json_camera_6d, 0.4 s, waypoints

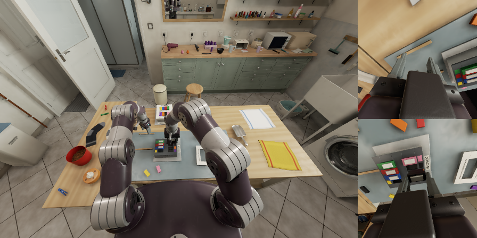R -42 150 820, 0 65 76, 100 -3 2, 44. L -258 90 946, -1 65 76, 80 46 -38, 56. Base. Camera 858, 0 -65 -76
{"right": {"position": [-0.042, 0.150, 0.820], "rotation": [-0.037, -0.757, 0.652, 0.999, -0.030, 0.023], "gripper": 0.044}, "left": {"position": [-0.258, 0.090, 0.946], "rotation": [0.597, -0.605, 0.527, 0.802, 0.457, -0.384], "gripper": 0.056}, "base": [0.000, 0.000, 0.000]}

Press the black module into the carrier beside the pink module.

{"right": {"position": [-0.061, 0.160, 0.839], "rotation": [-0.041, -0.762, 0.646, 0.999, -0.027, 0.032], "gripper": 0.033}, "left": {"position": [-0.258, 0.090, 0.946], "rotation": [0.597, -0.604, 0.528, 0.802, 0.457, -0.383], "gripper": 0.056}, "base": [0.000, 0.000, 0.000]}
